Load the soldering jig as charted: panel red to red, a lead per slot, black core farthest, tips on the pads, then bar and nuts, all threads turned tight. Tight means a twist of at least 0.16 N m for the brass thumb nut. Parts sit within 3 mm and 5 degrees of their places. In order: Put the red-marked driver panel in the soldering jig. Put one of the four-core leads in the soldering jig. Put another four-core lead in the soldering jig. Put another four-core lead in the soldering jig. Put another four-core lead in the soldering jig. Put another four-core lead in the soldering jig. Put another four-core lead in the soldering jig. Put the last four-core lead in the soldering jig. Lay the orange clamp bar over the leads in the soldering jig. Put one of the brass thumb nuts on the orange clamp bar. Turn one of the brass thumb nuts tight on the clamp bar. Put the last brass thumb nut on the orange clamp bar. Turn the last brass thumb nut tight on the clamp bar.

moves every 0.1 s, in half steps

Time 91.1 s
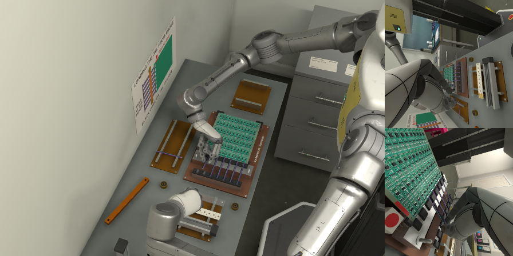C550 R519852499482578441593494464000t517540634i517559635m507547576r489544567e574784578 L498816435472576558410500457003t516463634i517435635m507453580r489457571e559770355

R502526500500488500500
hold
R504500501
hold
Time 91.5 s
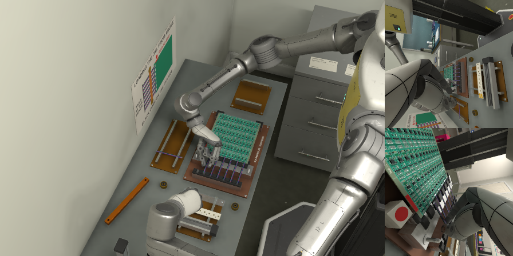C550 R520855499485578440595494469000t517540634i517559635m507547576r489544567e573785574 L498816435472576558410500457003t516463634i517435635m507453580r489457571e559770355

hold
R502502502504502499500
R504504501508502498500
R504506499
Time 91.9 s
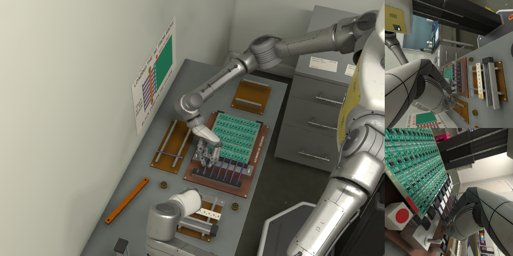C550 R520856499485580441595494468000t517540634i517559635m507547576r489544567e573785574 L498816435472576558410500457003t516463634i517435635m507453580r489457571e559770355

R502506500
R502508502
R502506502
hold
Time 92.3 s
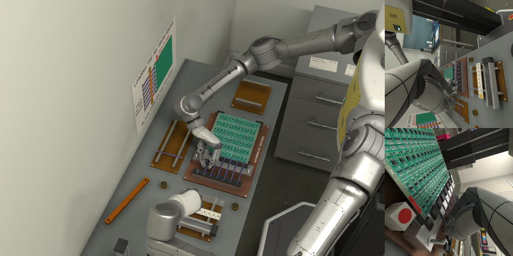C550 R520858499485581443594494468000t517540634i517560635m507547576r489544567e572786573 L498816435472576558410500457003t516463634i517435635m507453580r489457571e559770355

hold
hold
Rt500501500i500499500
Rt500501500i500500501
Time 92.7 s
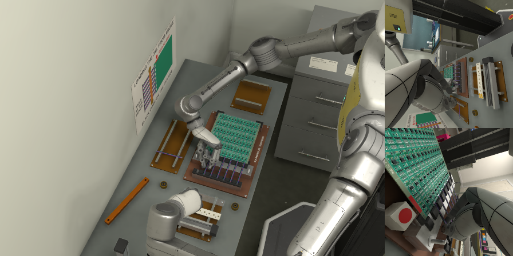C550 R520858499485581443595494468000t517540634i517560636m507547576r489544567e572786573 L498816435472576558410500457003t516463634i517435635m507453580r489457571e559770355

Rt500499500i500501500
hold
Rt500498500i500501499
Ri500502500
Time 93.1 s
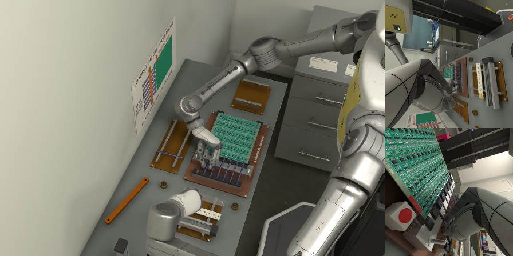C550 R520858499485581443595494468000t517538634i517561635m507547576r489544567e572786573 L498816435472576558410500457003t516463634i517435635m507453580r489457571e559770355

hold
Ri500503500m500500501r500500501
Rm500500502r500499503
R500498502t500499500i499502500m500500502
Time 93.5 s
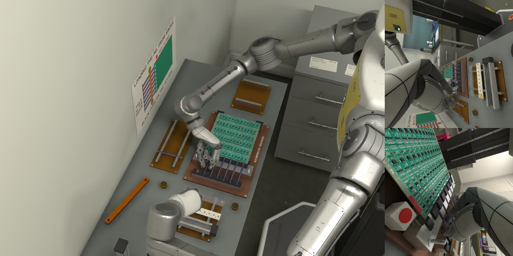C550 R520858499485581443595494468001t516538634i517564635m507547578r489544569e572786573 L498816435472576558410500457003t516463634i517435635m507453580r489457571e559770355

Rm500500502r500499502
Rm500500502r500500501
Rr500500501
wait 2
R502478502500502498500
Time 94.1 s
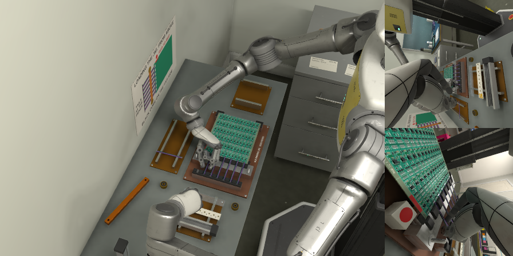C550 R520858499485581443594494468003t516537634i517564636m507547580r489543571e572786573 L498816435472576558410500457003t516463634i517435635m507453580r489457571e559770355

R500462502500506498500
R495454505501518496500e499480529
R489460506505532493500
R480470510504538491500
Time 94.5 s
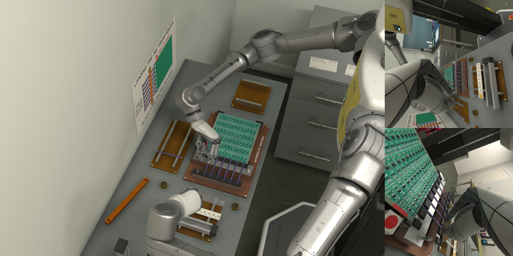C550 R518850500481582447589492456003t516537634i517564636m507547580r489543571e573782579 L498816435472576558410500457003t516463634i517435635m507453580r489457571e559770355

R474482513504538489500
R468490514504538489500
R464494515504538491500
R463498517503540493500
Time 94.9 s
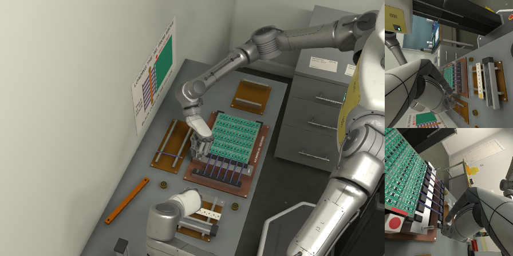C550 R510848503474586456573488433003t516537634i517564636m507547580r489543571e574782582 L497816435472576558410500457003t516463634i517435635m507453580r489457571e559770355

R463498517505540493500e500492508
R463496517504538491500e495488505
R462496516504538491500e494490501
R463498517504538491500e498494500
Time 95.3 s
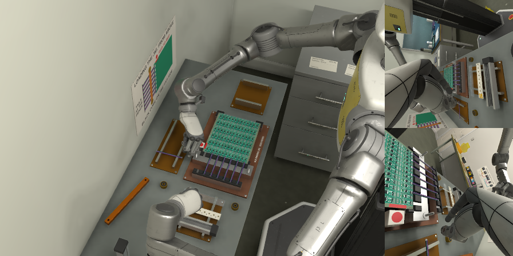C550 R501848507469590468547486413003t516537634i517564636m507547580r489543571e574780584 L498816435472576558410500457003t516463634i517435635m507453580r489457571e559770355

R463498517505538493500e496492501
R462498516505538493500
R464500515504538491500
R466502513504540491500
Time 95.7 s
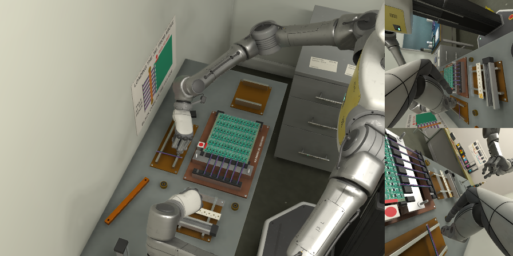C550 R492849511468593481520487403003t516537634i517564636m507547580r489543571e573778584 L498816435472576558410500457003t516463634i517435635m507453580r489457571e559770355

R466506513505540493500
R468510512505538493500
R470514512504538491500
R472520512504538491500e486492482
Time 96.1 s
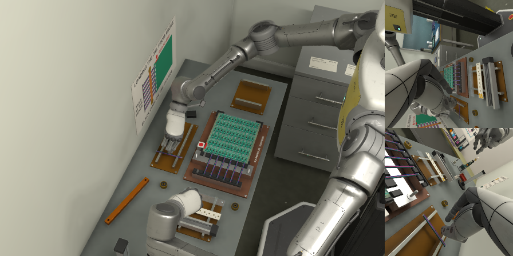C550 R485852514471596492492489401003t516537634i517564636m507547580r489543571e572777583 L498816435472576558410500457003t516463634i517435635m507453580r489457571e559770355

R476524511507538493500
R481524508505532495500
R487520505503524495500
R494512503502514498500
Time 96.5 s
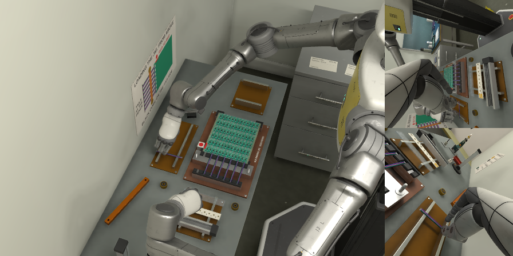C550 R481857516476597501471493405003t516537634i517564636m507547580r489543571e570777580 L498816435472576558410500457003t516463634i517435635m507453580r489457571e559770355

hold
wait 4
R504498501
hold
hold
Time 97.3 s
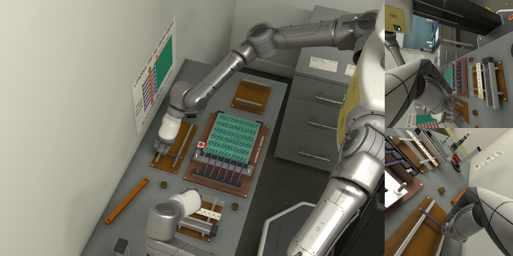C550 R481857516475597501470493405003t516537634i517564636m507547580r489543571e570777579 L498816435472576558410500457003t516463634i517435635m507453580r489457571e559770355

hold
R504502501t500498500i500502500
R504506501
R504510501t500498500
R502512502
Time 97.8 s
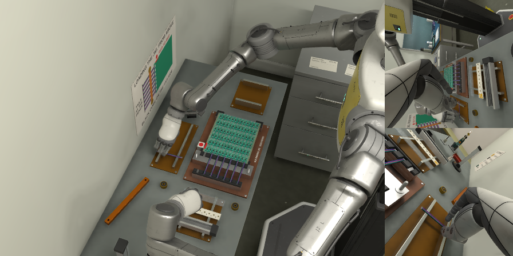C550 R481859516475597501470494405005t516535634i517566635m507547580r489543571e570778579 L498816435472576558410500457003t516463634i517435635m507453580r489457571e559770355

R502514500
R504512499
R504506501
hold
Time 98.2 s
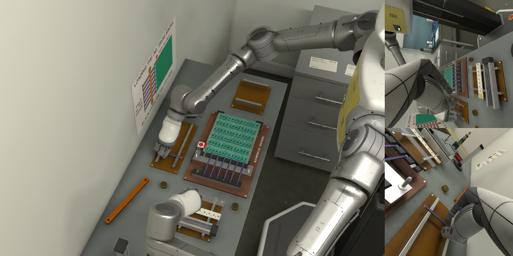C550 R481861516475597501470493405006t516535634i517566635m507547580r489543571e570779577 L497816435472576558410500457003t516463634i517435635m507453580r489457571e559770355

hold
Rt500502500i500498500
Rt501505500i501495500
hold
Rt501504500i500496500
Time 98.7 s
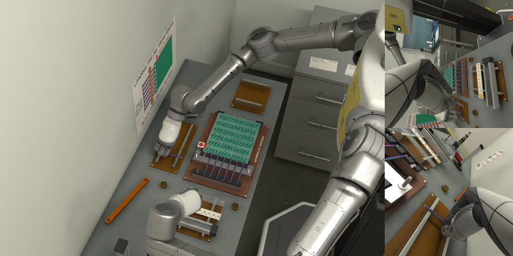C550 R481862516475597501470493405001t516538634i517563636m507547580r489543571e570779577 L498816435472576558410500457003t516463634i517435635m507453580r489457571e559770355

Rt500502499i500497499m500500499r500500499
Rt500500501i500499500m499500500r500500501
Rt500501500i500498500r500500501
Rt500503499i500498499m500500499r500500499
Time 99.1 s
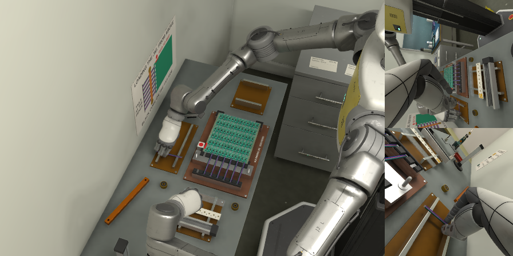C550 R481862516475597501470493405000t517539635i517561636m506547580r489543572e570779577 L498816435472576558410500457003t516463634i517435635m507453580r489457571e559770355

R504496501i500496499m500500498r500500497
R504482501502498500500m500500497
R504466501502492500500
R506454501500480500500t500503500r500501499
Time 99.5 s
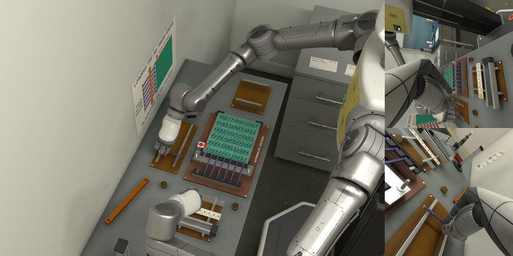C550 R481858516475597502472494404000t517540634i517559636m506547577r489543569e570777579 L498816435472576558410500457003t516463634i517435635m507453580r489457571e559770355

R510454498500468500500r500501499
R515458495500460500500m500500499
R521466492500458498500
R527474491500460498500t500502499i500498499
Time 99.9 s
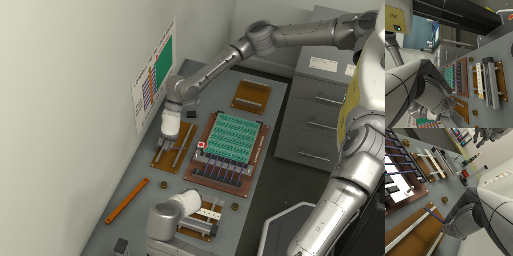C550 R483851515475597496494494400000t517540635i517559636m506547576r489544568e568774579 L498816435472576558410500457003t516463634i517435635m507453580r489457571e559770355

R532482488500460498500m500500501
R538490484500458498500i500499500r500500501
R542494484502458498500e485494474
R544496483502460498500t500503499i500497499e485492474
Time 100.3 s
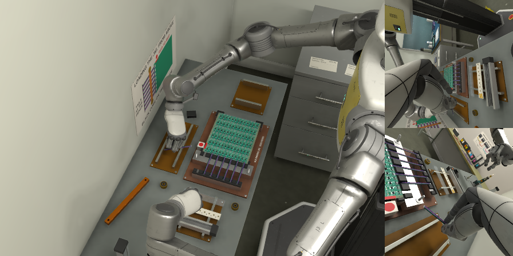C550 R489848512478597489523494403000t517540634i517560636m506547577r489544568e566773576 L498816435472576558410500457003t516463634i517435635m507453580r489457571e559770355

R544496483502460498500t500502500
R543498481500460498500
R543500481500460498500
R544498483502460498500i500499500
